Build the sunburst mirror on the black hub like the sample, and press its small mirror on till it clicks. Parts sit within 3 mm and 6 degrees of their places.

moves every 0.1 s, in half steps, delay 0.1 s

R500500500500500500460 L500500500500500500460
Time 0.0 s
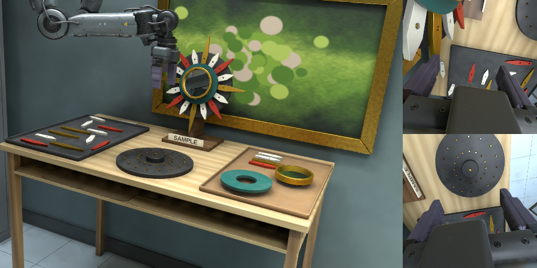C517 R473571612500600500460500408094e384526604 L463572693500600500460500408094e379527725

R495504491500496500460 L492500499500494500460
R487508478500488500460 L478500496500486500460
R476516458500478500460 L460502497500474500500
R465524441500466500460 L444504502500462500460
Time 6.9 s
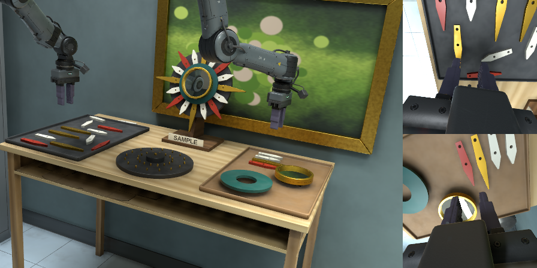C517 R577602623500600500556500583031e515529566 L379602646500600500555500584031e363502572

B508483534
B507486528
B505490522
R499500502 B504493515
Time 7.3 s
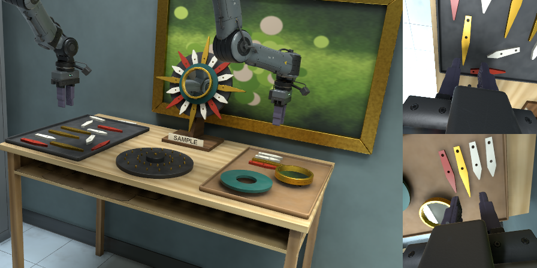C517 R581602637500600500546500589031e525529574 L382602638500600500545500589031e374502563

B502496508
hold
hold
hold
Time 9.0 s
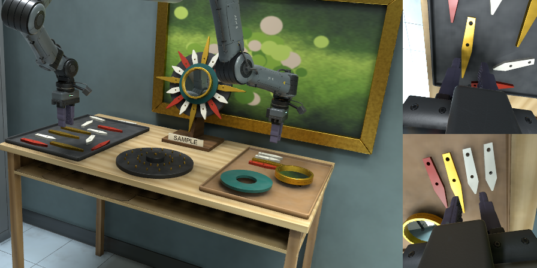C517 R581621641500600500543500590031e529547576 L382620636500600500542500591031e376520561

R500534500e497542503 L500534500e501538498
R500526500e492540503 L500524500e504534495
Re494522504 L500512500
L500502500
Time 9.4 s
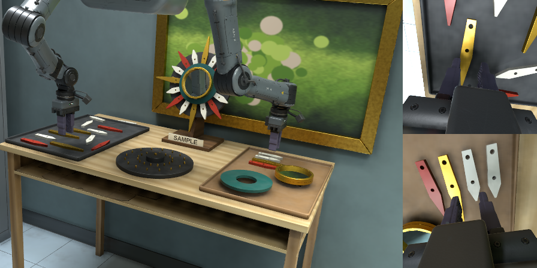C517 R581629641500600500543500590031e528555576 L382629636500600500542500591031e376528561

hold
R500502500
hold
L500502500
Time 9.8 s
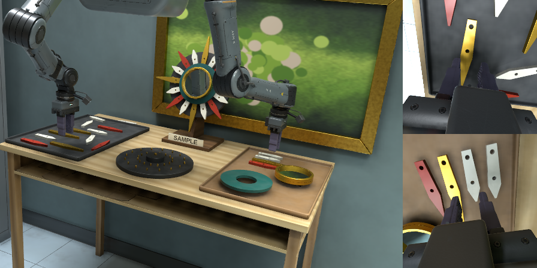C517 R581629641500600500543500590031e528556576 L382629636500600500542500591031e377529560

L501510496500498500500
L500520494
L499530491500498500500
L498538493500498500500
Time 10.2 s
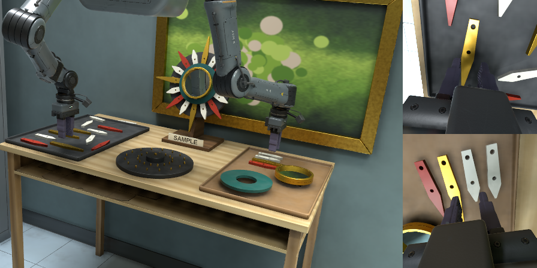C517 R582629641500600500543500590031e528556576 L382632635500600500541500591031e376529561

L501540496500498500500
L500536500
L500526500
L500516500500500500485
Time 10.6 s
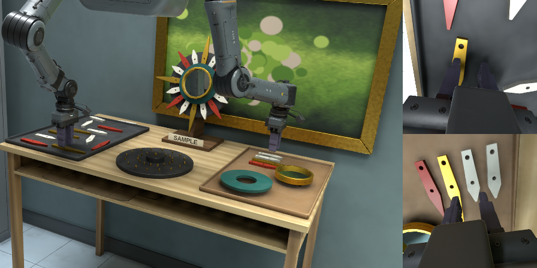C517 R582629641500600500543500590031e528556576 L382639634500600500540500592031e375531563

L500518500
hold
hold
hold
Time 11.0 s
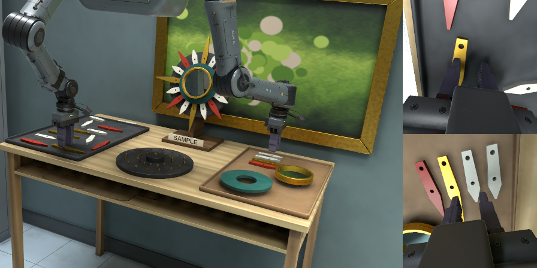C517 R581629641500600500543500590031e528556576 L382639634499600497540503591025e375531564

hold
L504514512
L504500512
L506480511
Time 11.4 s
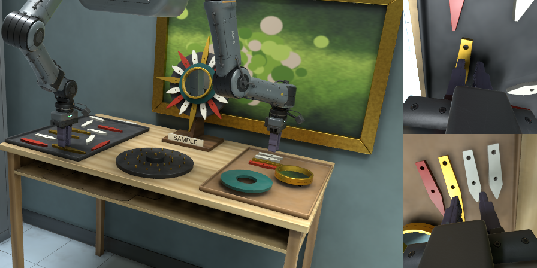C517 R581630641500600500543500590031e528556576 L382639633499600497540503592017e375531563

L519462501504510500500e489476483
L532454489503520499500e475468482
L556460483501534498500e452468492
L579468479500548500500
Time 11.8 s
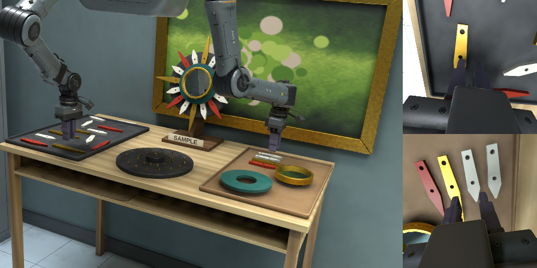C517 R581629641500600500544500590031e528556576 L387632633500600500550500587016e373527561

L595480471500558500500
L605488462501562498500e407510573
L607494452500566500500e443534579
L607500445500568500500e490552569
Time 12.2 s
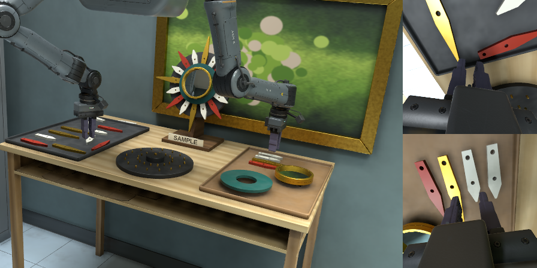C517 R581629641500600500543500590031e528556576 L409627626500600500583500556016e354525570

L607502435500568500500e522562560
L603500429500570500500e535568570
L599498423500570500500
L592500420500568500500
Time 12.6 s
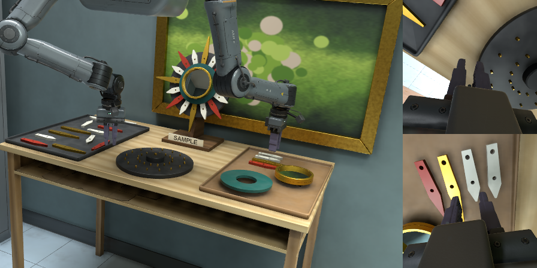C517 R582629641500600500543500590031e528556576 L431628611500600501600500507016e356538585

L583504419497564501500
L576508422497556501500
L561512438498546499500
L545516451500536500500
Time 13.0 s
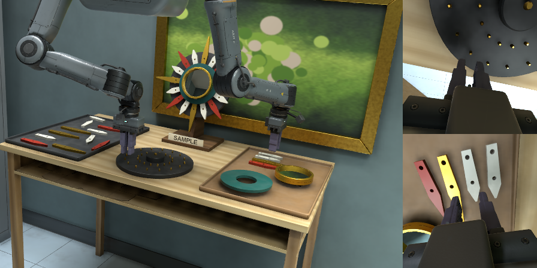C517 R582629641500600500543500590031e528556576 L449629594500600500592500462016e371549594

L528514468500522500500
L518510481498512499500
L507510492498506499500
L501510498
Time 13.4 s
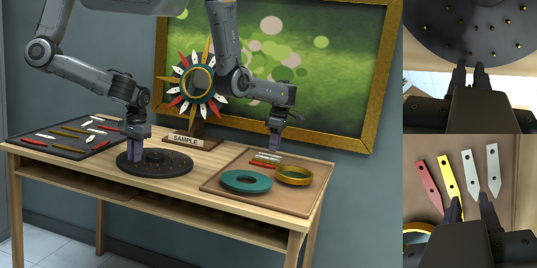C517 R582629641500600500543500590031e528556576 L455632588500600500585500448016e378551593

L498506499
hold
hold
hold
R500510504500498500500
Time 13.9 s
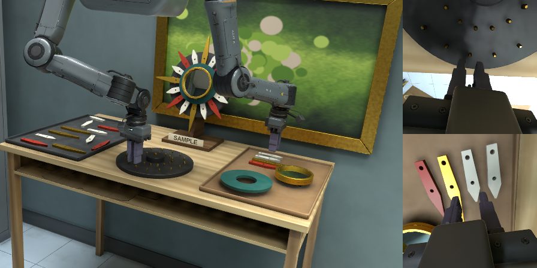C517 R582629641500600500543500590031e528556576 L454633588500600500585500448016e378551593

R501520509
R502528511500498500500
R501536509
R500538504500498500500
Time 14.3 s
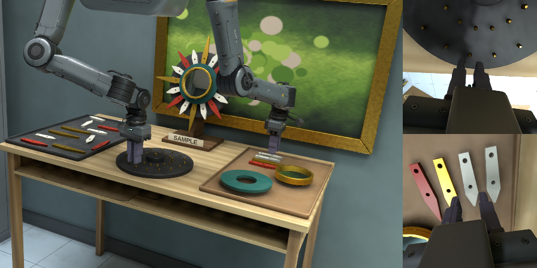C517 R582633643499600500542500591031e531555577 L454633588500600500585500448016e378551593

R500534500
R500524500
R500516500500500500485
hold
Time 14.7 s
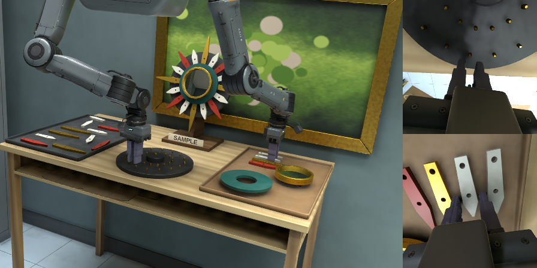C517 R582640643499600500542501591031e535554577 L454633588500600500585500448016e378551593

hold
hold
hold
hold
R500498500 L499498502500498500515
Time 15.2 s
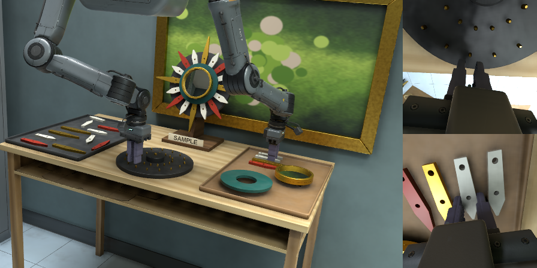C517 R582641643499600500542501591023e535554577 L454633588500600500585500448016e378551593

R499482502500500500490 L490488513500490500500
R496464500 L476478527500480500500
R483456495500498500500 L460478547500466500500e464494510
R465458484500496500500 L446482561500454500500
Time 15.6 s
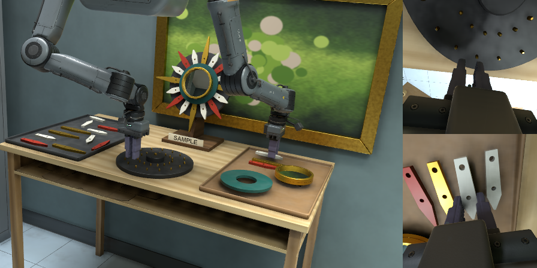C517 R581636643500600500541500591023e534554577 L451630592500600500591500458022e376550593

R442464473500494500500 L433488573500444500500
R420470464500492500500 L423494577500436500500
R401482457499492502500 L415498574500432500500
R388490452499490502500 L413500569502432501500
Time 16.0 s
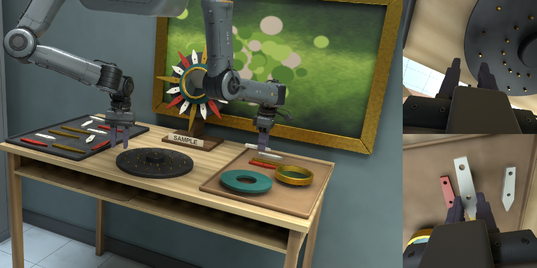C517 R567628637500600501537499593023e520558570 L436627609500600499600500501031e363545591

R382496450500488500500 L410502559502432501500
R385500448498488499500 L407502550500430500500
R387502449499490502500 L400500540500432500500
R385500453499490502500 L396500535502434501500e569440400
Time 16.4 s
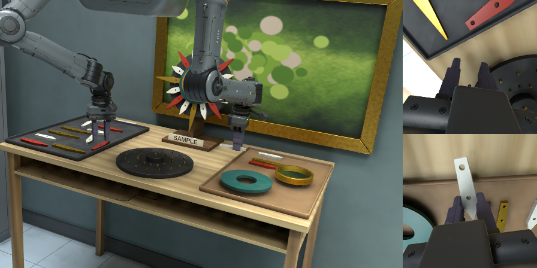C517 R542627626500600500529500596023e506557553 L416627621500600499586500551031e358531572

R385500453500490500500 L400506525502438501500e586460424
R387502454502488501500 L411510519502444501500
R397506455502490501500 L428516513502456501500
R408510462499492502500 L445518509500468500500
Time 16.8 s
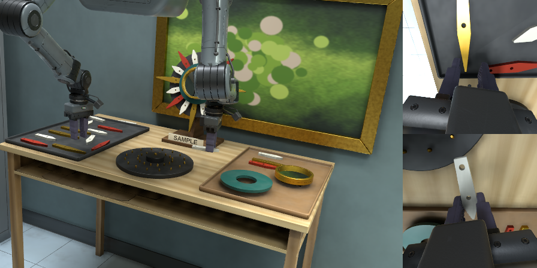C517 R516627616500600500521500598023e512550534 L395629626500600500555500584031e376522555

R426516469499492502500 L466516506500480500500e522512504
R444518478500494500500 L481510503500488500500e496506505
R465516484500496500500 L491506501
R482512491
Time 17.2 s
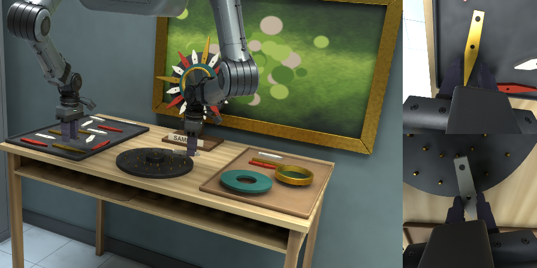C517 R502630610500600500516500599023e528546530 L389632627500600500543500590031e382524555

R493510497
R498510499
hold
R502502501
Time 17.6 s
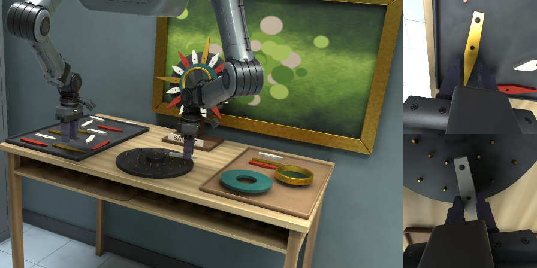C517 R499633609500600500516500599023e531546531 L388632627500600500542500591031e382524555

hold
hold
L495506502
R500502500 L489514506500498500500
R500512500 L488524508
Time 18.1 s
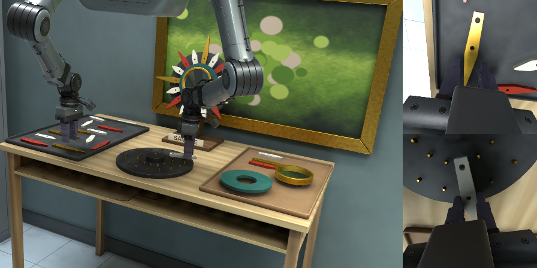C517 R500633609500600500516500599023e531546532 L388633627500600500542500591031e382524555

R500522500e500502504 L491528505
R500522500e500502504 L495528502
R498518499 L498526499
R502512501 L500520500
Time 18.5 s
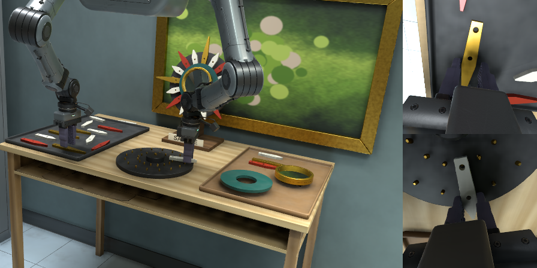C517 R499637609500600500516500599023e531546533 L386638629500600500542500591031e382528558

R503510499500498500510 L502514501500500500485
R500506500500498500508
R500502500500500500500
hold
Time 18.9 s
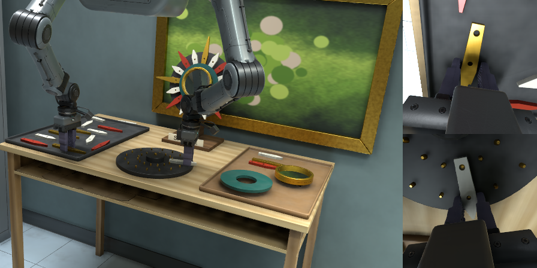C517 R500639609500600500515500599026e532547534 L386641629500600500542500591031e381529559

L498500499
hold
R500496500 L500496500
R500482500 L500482500
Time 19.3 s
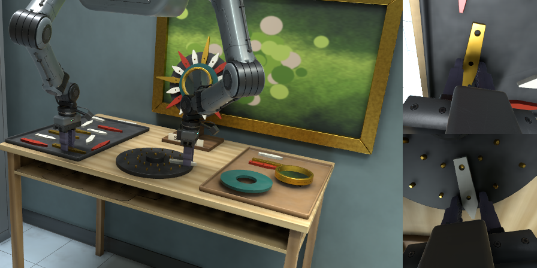C517 R500639609500600500515500599031e532547534 L386641628500600500542500591023e381529559

R502466501 L503466499500500500490
R513462505500502500500 L516456498500508500500
R532466511500504500500 L534456496500520500500
R555472517500506500500 L556462494502534501500
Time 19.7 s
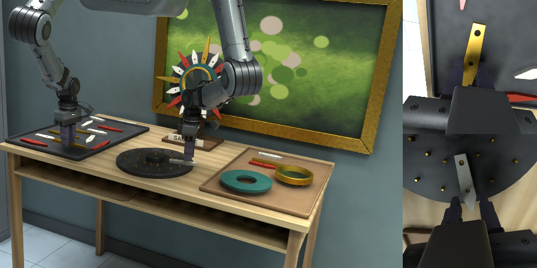C517 R501633609500600500516500599031e530546531 L388635628500600500544500590023e382526557

R574478525500506500500 L575470489500546500500e417484515
R593486532500508500500 L596480480500558500500e396504547
R605492535500510500500 L606490475500566500500e398532580
R613496536499512497500 L611496464500568500500e418554605
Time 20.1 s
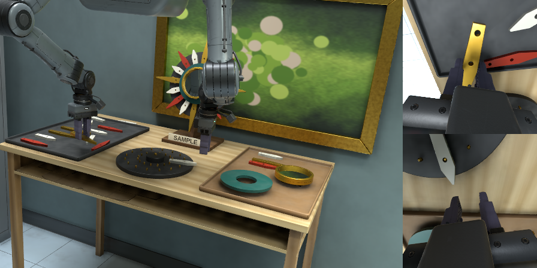C517 R516628614499600500521500598031e514548531 L404628625500600500571500570023e365523560

R613498536499512497500 L606498454498568499500e452568617
R613498536500512500500 L600498442498568499500
R611500535500512500500 L596500435498568499500
R611500535499510497500 L591500426498568499500
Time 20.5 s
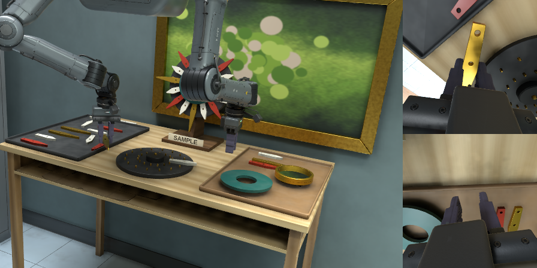C517 R541628622499600500529500596031e504555548 L426628616500600500597500525023e354537586

R614500534499510497500 L587500420500568500500
R603502532501510498500 L578504421500564500500
R587508530500510500500 L567512427497556501500
R568514523500508500500 L553520437497544501500
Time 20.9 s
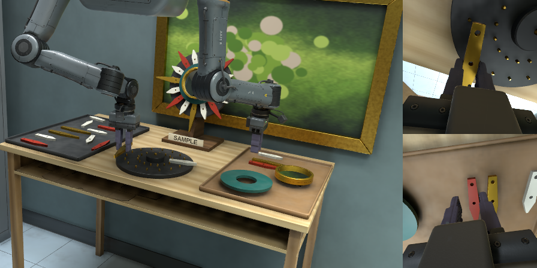C517 R564628629500600500536500593031e514558564 L445628600500600501597500474023e368550600

R552518516501506498500 L541524451498532499500
R533516509 L524520466498522499500
R517510505 L512514481500512500500
R507506505 L505512493
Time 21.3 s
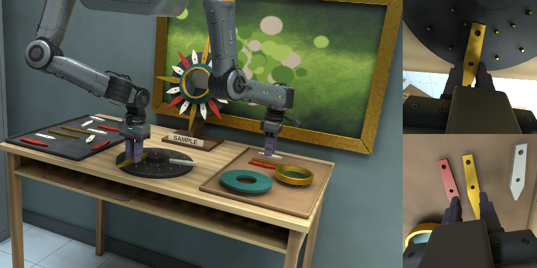C517 R577631633500600500541500591031e525557569 L454633589500600500586500450023e377553599

R502502501 L501510498
L498506499
hold
hold
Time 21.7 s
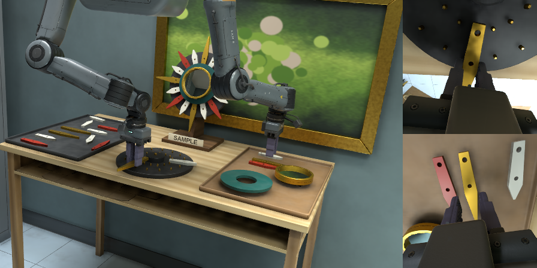C517 R578632633500600500541500591031e526557569 L454635588500600500585500448023e378552597

R499516504500502500500 L499502502500502500500
R499534504 L497506503500504500500
R499538502500502500500 L497510503
R500534500 L500514500
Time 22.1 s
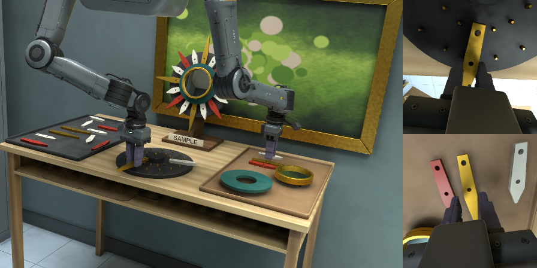C517 R577636634500600500541500591031e529556568 L454636588500600500585500447023e377552598

R500524500 L501514498
R499512502500500500485 L501510498500500500510
R499504502 L500506500500500500508
R502502501
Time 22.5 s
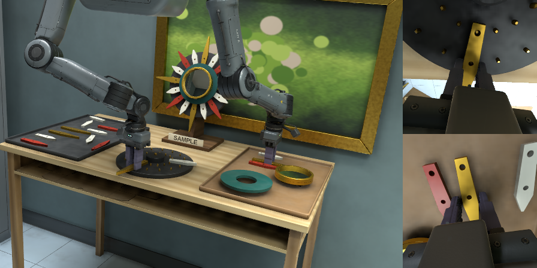C517 R577641634500600500542500591031e531555568 L454639588500600500585501447023e377552596

hold
hold
hold
R500496500 L500496500
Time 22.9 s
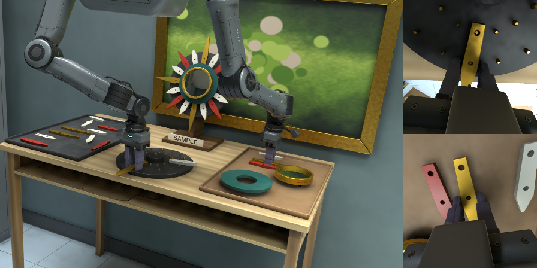C517 R578642634500600500542500591023e532555568 L454639588500600500585500447031e377552596

R500480500e483506500 L500480500
R496464499500500500490 L499466504
R481458495 L485464511500494500500
R466456487 L472468521500486500500
